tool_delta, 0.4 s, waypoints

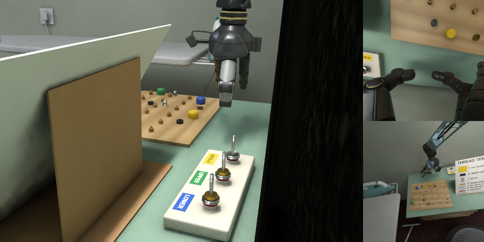R 113 234 796, 0 100 0, 21 1 98, 36, tips 0 -31 158, 30 124 157, 0 28 160, -30 125 157. Camera 1077, 1 34 94, 100 -2 0

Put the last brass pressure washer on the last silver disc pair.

R579647526500500554500t500500500m500500500r500500500
